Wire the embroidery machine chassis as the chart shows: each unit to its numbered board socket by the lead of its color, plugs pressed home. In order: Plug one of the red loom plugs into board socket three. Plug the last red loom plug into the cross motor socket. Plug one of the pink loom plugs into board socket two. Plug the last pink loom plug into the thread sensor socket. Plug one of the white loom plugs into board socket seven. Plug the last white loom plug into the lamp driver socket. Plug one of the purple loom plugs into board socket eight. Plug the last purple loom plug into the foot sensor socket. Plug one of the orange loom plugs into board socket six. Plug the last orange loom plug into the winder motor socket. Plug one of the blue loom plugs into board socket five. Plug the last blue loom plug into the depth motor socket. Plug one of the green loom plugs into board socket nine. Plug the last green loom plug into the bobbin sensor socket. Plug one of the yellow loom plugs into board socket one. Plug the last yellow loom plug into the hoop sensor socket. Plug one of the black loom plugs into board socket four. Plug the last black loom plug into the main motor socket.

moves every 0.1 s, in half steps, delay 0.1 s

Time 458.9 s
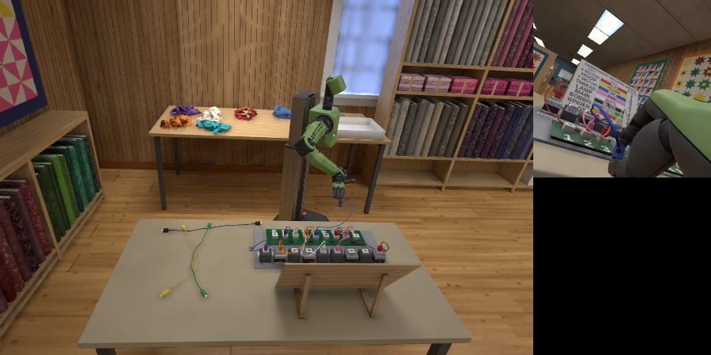C528 R607721602496570429473431433005t516533624i516561626m507544563r490542556e558661645

R499444501e499456501
R499450501e500456500
R497454500500498500500e501454499
R497460500e504452499
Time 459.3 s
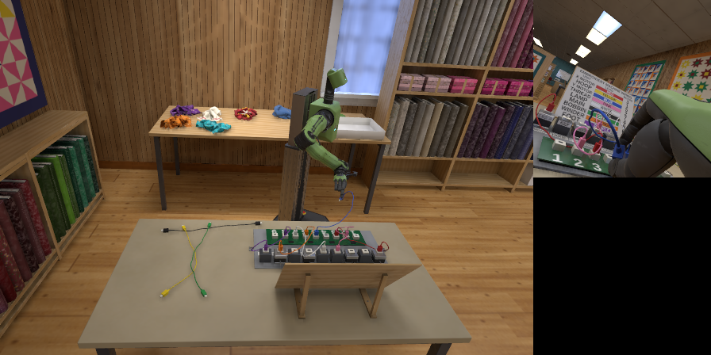C528 R607709603495570429473430434005t516533624i516561626m507544563r490542556e557651645

R499474499e506460497
R500490500e504480499
hold
hold
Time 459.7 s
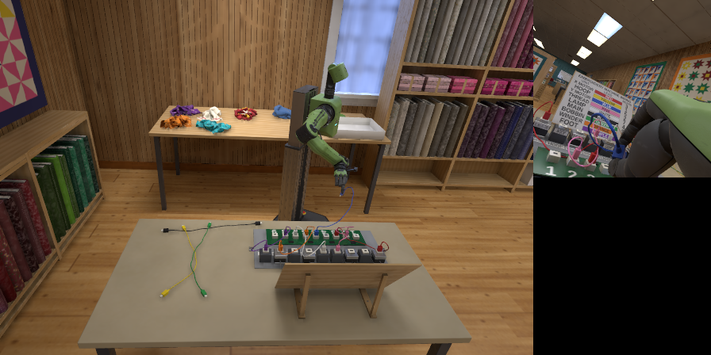C528 R607703602496570429473430433005t516533624i516561626m507544563r490542556e558643645

hold
hold
hold
hold
B504500498
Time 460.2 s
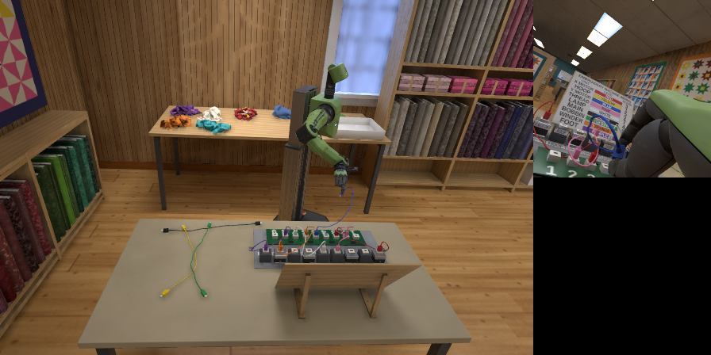C528 R607704602496570429473430433005t516533624i516561626m507544563r490542556e558644645

B513500493
B525500487
B536499481
B546499476
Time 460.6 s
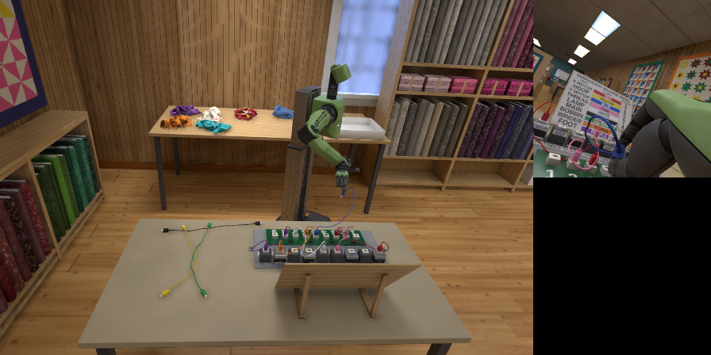C528 R609703599494570429471430434005t516533624i516561626m507544563r490542556e560644643

B554499474
R500500500 B560498470
R501500499 B563498467
B565498467
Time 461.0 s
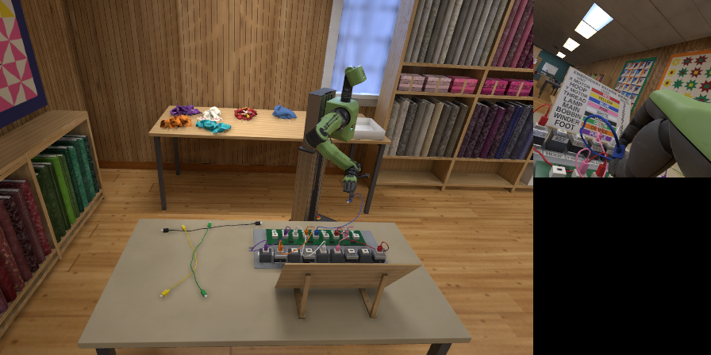C528 R615703586487570430466430437005t516533624i516561626m507544563r490542556e570644635

B564498468
B561498469
B556499472
B548499476
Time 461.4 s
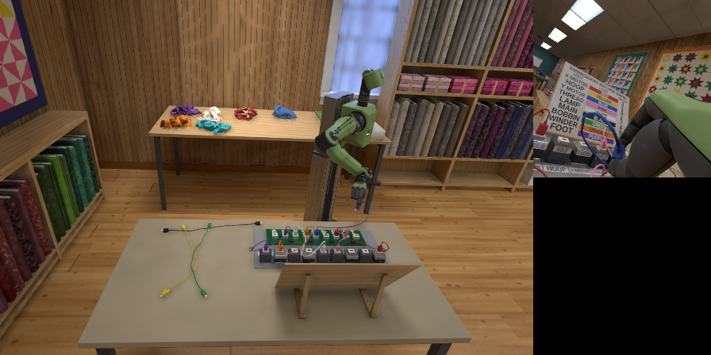C528 R621704570480570431460430440005t516533624i516561626m507544563r490542556e580644624

B539499479
B529499485
B517500493
hold
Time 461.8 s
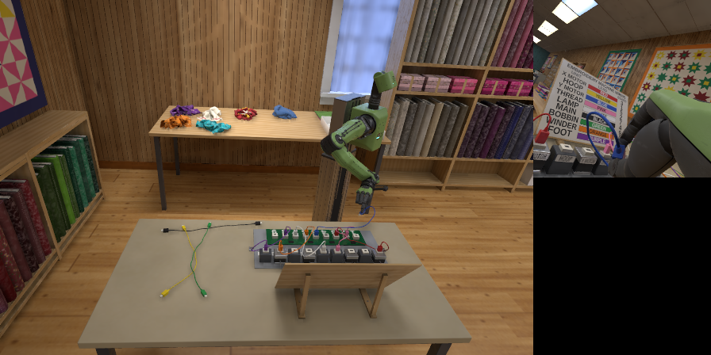C528 R623704561476570433457430443005t516533624i516561626m507544563r490542556e587644615

hold
Rt503513496i501488496m500501499r500501500
hold
hold
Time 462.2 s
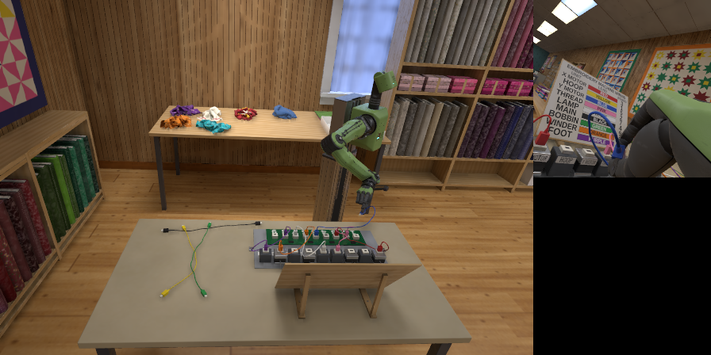C528 R623703561477570432456430443005t516533624i515561625m507545563r490543556e587644615

hold
hold
R495490472496502496500
R493480438493506490500t500513496
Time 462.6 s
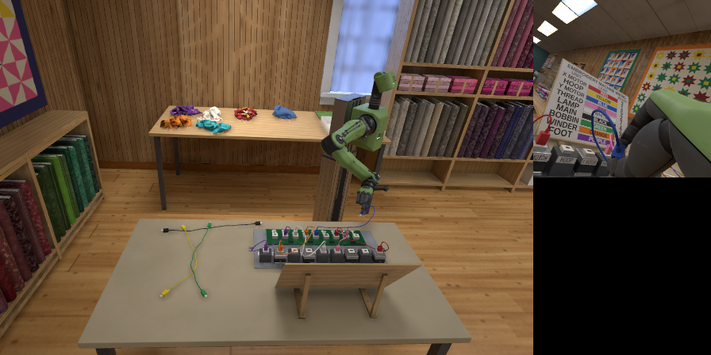C528 R623703559477569432455430444005t517533624i515561625m507545563r490543556e587644615

R487470413491508484500
R478462400489510480500
R468454393488510478500
R459450395488510476500
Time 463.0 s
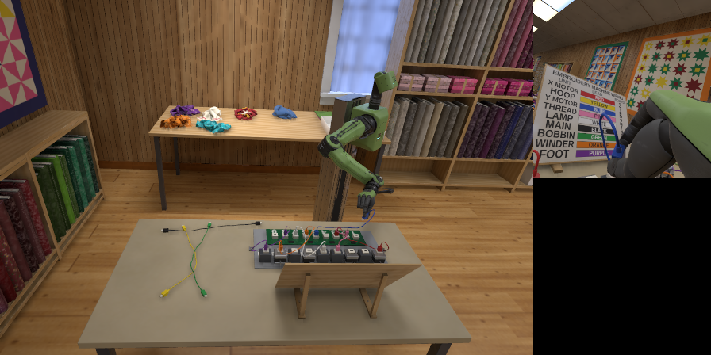C528 R619696541481568429444433451005t517533624i515561625m507545563r490543556e584648618

R446448399487514474500
R433448409488520473500
R420456427490530469500
R418472448494536464500t500512496
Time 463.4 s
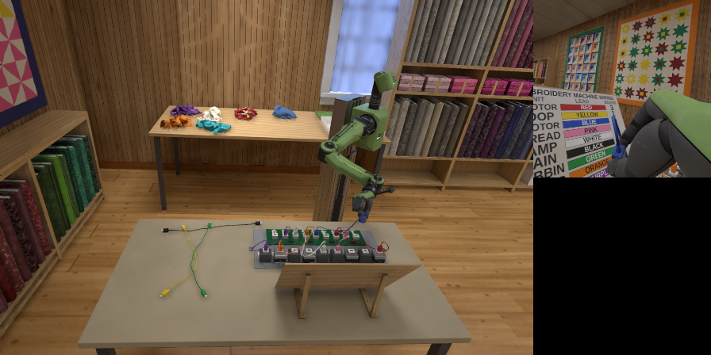C528 R607685520484566426426443465005t517533624i515561625m507545563r490543556e584657619

R431492474501540466500
R451512494508540465500
R477528508515538464500
R502540514521534464500
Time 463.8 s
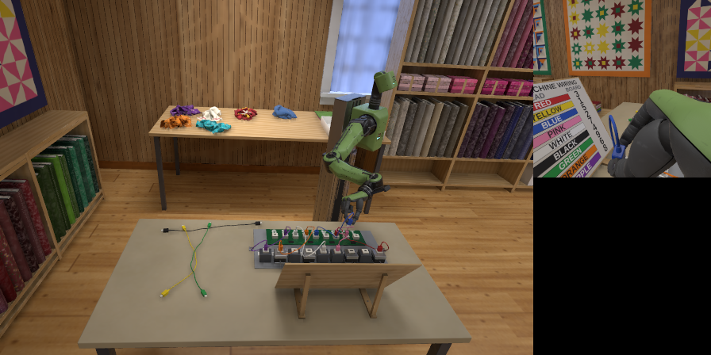C528 R594686515482573434406467489005t516533624i515561625m507545563r490543556e592669616

R528552518525526465500
R542564515525520468500
R534570512516512479500
R517566506506506492500
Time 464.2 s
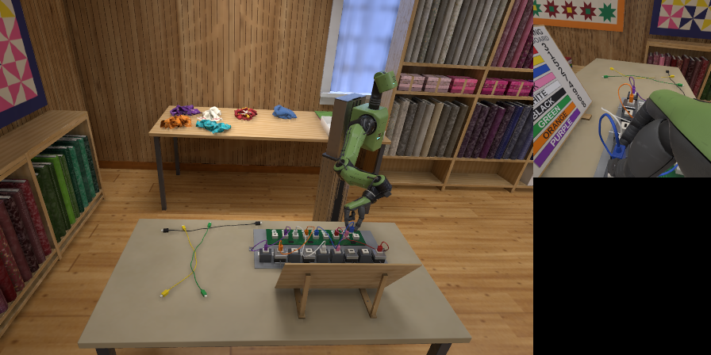C528 R600699518492587451400492503005t516533624i515561625m507545563r490543556e607675611

R503542503
R499512501500500500500t499512496i502488496
hold
R501498501
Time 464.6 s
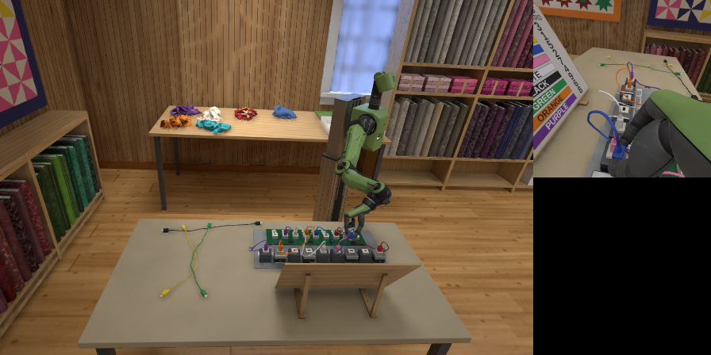C528 R601706519493588452400494504005t515533624i515561625m507545563r490543556e610679611

hold
hold
R516512491492498497500
R530526485485494492500
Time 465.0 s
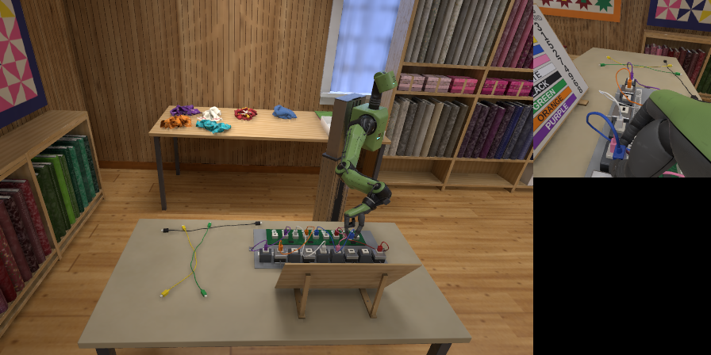C528 R602706519493587452400494504005t515533624i515561625m507545563r490543556e610679611

R526540487486496494500
R512544492490496495500
R490532493
R478514494499502501500
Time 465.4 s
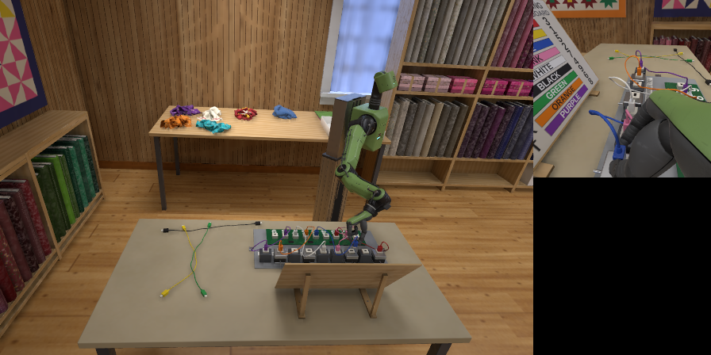C528 R605715516498583444400498501005t514533624i516561625m507545563r490543556e610683613

R483502497
R494500500
hold
hold
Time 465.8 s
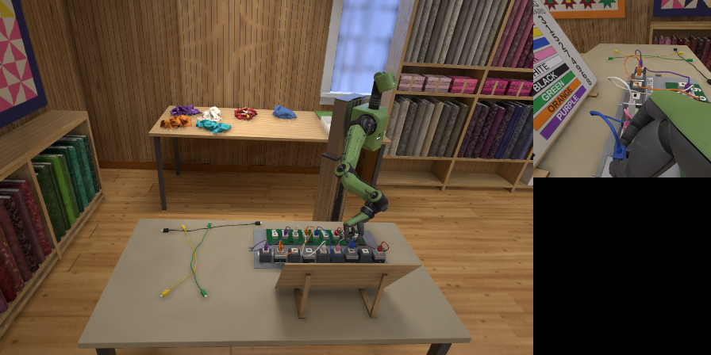C528 R603716515497583444400498502005t514533624i515561625m507545563r490543556e610683613

hold
hold
hold
hold
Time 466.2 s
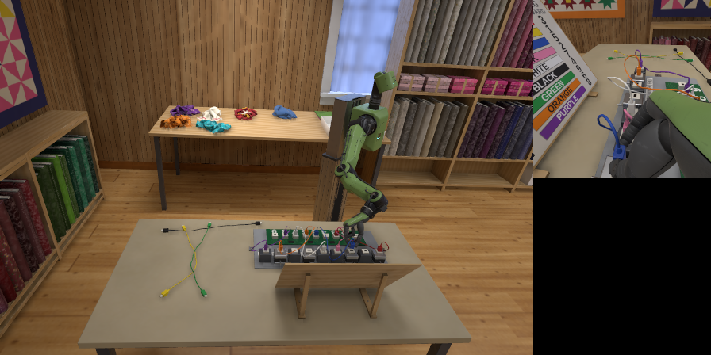C528 R603716515497583444400498502005t514533624i515561625m507545563r490543556e610683613

R500504497506496500500t502516495i503484494
R500508497511494500500t502517495i503483494
R501510499510496499500
R501510499
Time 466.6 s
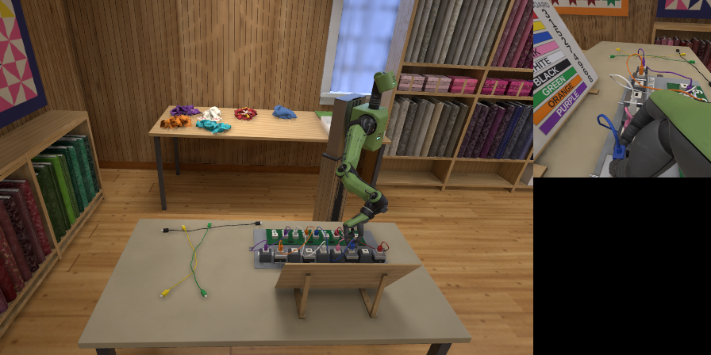C528 R603717515498585448400497500005t515533624i516560625m507545563r490543556e611682612

R503506503
R505504506
R505504506501500501500
R505504506
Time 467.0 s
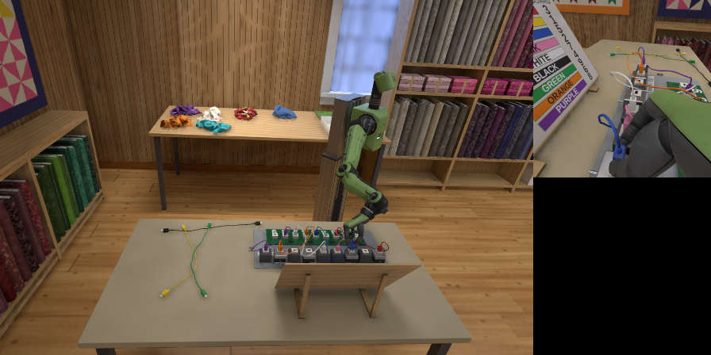C528 R603717515498586449400498499005t515533624i516560625m507545563r490543556e612682612

R507504507
R505504506
R501504504500500500500
R499504501
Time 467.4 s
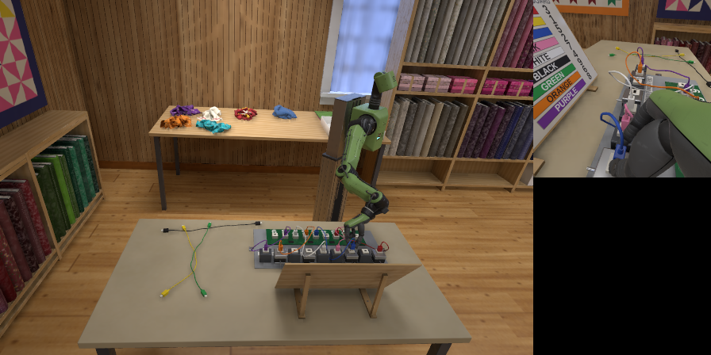C528 R604718516498586449400497499005t515533624i516561625m507545563r490543556e611683613

R499504499
R499506496500498500500
R497508494
R497508497501498501500
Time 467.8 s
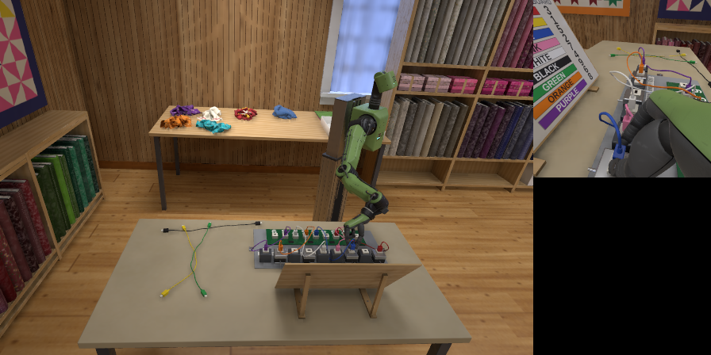C528 R604718516498586448400497498005t515533624i516560625m507545563r490543556e611683613

R499510499501496501500
R499512499
hold
hold
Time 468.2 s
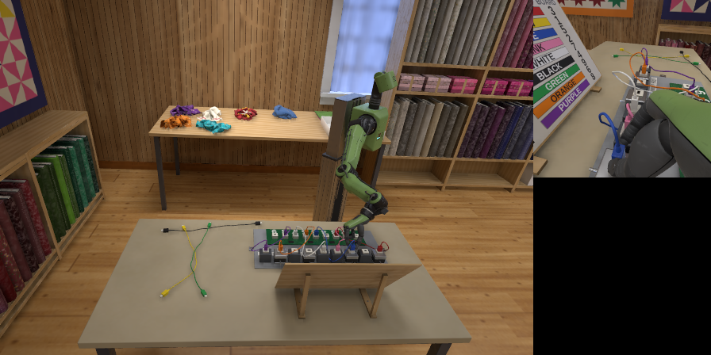C528 R603718515498586448400496496005t516533624i516560625m507545563r490543556e611683613

R500514500501498501500t501521492i503479492
R499518501t502531486i505470485m500500501
R499520501501496501500t503533485i506468484
R499522501503496503500
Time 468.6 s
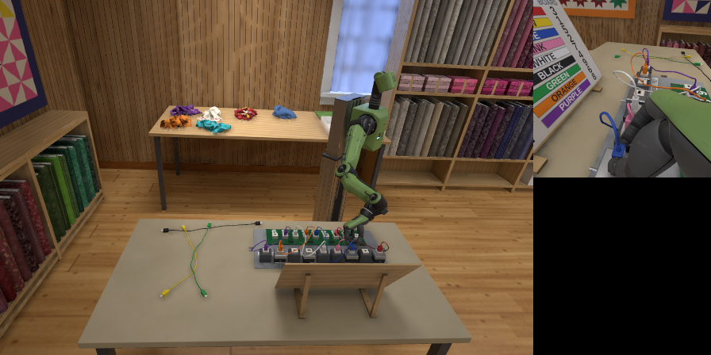C528 R604719515499585448400495495004t517534624i516560625m507545563r490543556e611684613

R497524500503496503500
R497528500503496503500
R497530500504496502500
R497532500504496502500
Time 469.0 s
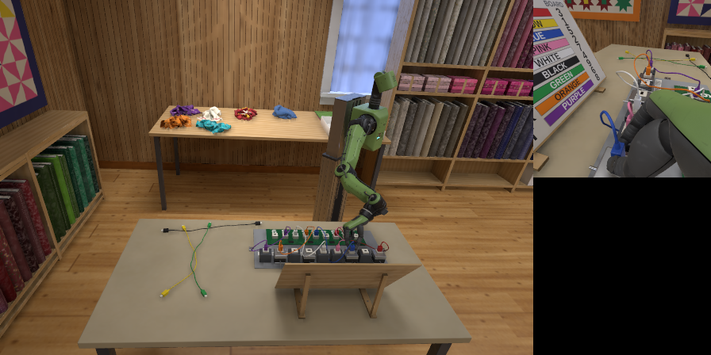C528 R603720516499585448401493492003t518535624i516561625m507545563r490543556e610684614

R499526499
hold
hold
R499514499503506497500t500529487i505470486r500500501
R497506500503510494500t498516494i502483493m500498503r500498504
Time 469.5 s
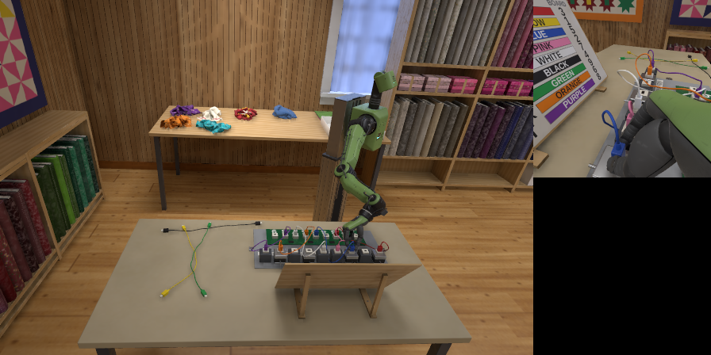C528 R603720516499585448401493490003t518535624i516561625m507545563r490543556e610684614

R499504499t497499500i499500499m500497506r500498508
Rt498493500i499506500m500499506r500500507
Rt498492500i499506500m500500504r500499506
Rt499492500i500506500m500500502
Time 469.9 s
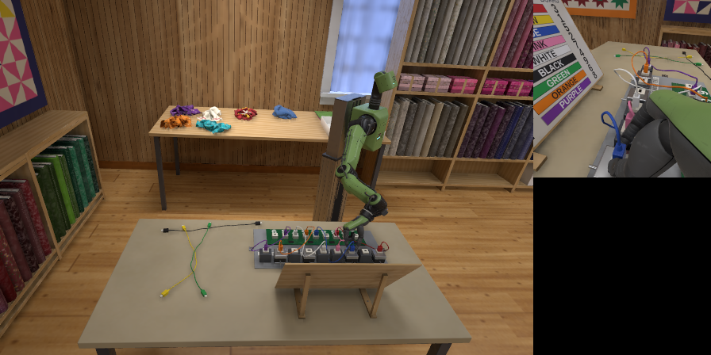C528 R604720515499586449400495495006t516532624i515563625m507543569r490541563e611684613

Rt499497500i500502500m500500502
R500496506501502501500t500500501m500500502
R501488524507506504500i500499500m500500502
R503474544514512509500t500501500m500500502
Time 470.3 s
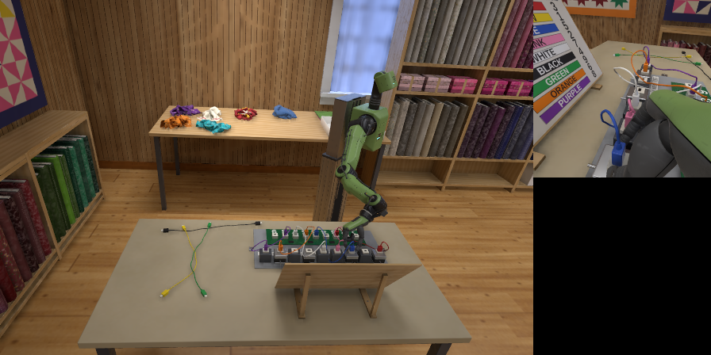C528 R603721516498586449400495495015t515525624i515568625m507543571r490540566e611684614

R505446561518514513500m499500502
R506422568519510518500t500499500i500501500m499501502
R512424560525490523500t500499500
R517440544530472526500m500501501
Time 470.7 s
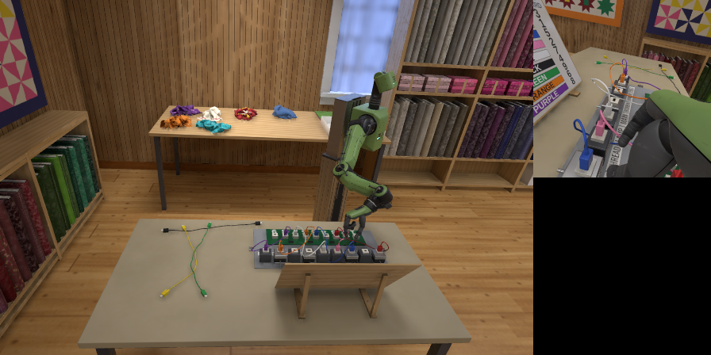C528 R604710528486591460401485502014t515526624i515568625m506543574r490540566e607682614

R516462526532464525500
R517478512529462522500i500499500
R514486506523466519500
R511490503517472515500
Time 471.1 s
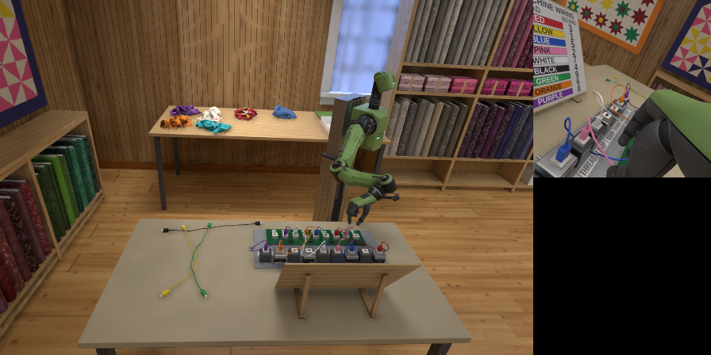C528 R607701535476594476408470473016t515526624i515569625m506544574r490540566e602680615

R507494502511484509500
hold
hold
hold
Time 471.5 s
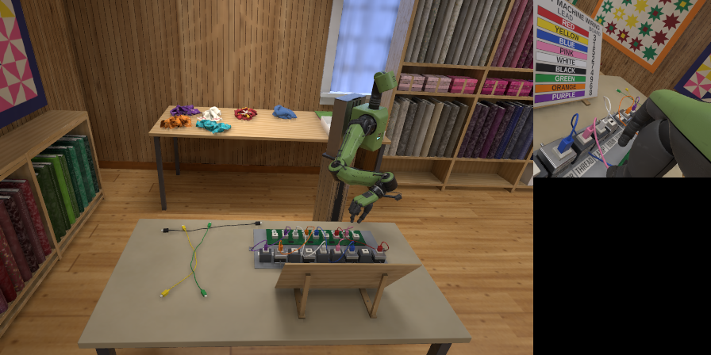C528 R608699536472594480415467459015t515526624i515568625m506544574r490540566e601679615

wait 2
R500494500
R500484500e500486500
R500474500e499472501
R501464501e499462501
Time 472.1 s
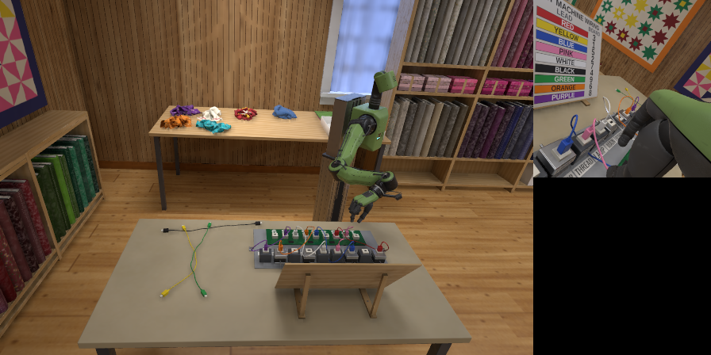C528 R608698536472594481415467459015t515526624i515568625m506544574r490540566e601678615

R501458501e500458500
R501450501e499456499
R500448500e500456497
R500456500e500460500
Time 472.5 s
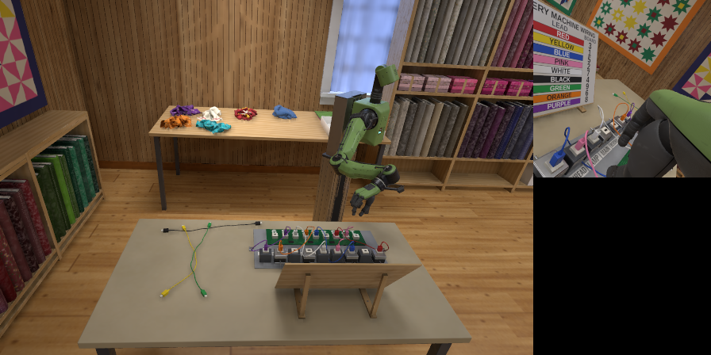C528 R608689536472594480415467459015t515526624i515568625m506544574r490540566e601669615

R500460500e500460500
R500460500e500460500
R500462500e500460500
R500460500e499460501
